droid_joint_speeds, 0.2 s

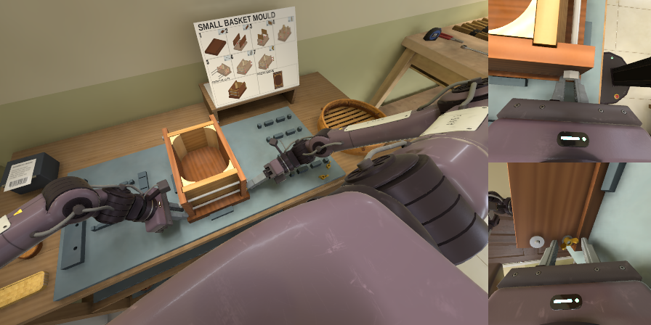R joints 20 90 -68 111 -12 43 -73, 336 -227 71, 17 89 -41, 21 -44 -87, 46. L joints 73 41 -94 111 -55 0 -126, 381 6 69, -9 -49 -87, -98 19 0, 16. Torso joints 740. Base. Head -35 56. Camera 113 -42 639, 46 -32 -83, -57 -82 0

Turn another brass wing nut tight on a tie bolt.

[-0.04, -0.03, 0.02, -0.02, 0.05, 0.03, -2.04, 0.58, 0.00, 0.00, 0.00, 0.00, 0.00, 0.00, 0.00, 1.00, 0.000, 0.000, 0.000, 0.00, 0.00, 0.00]
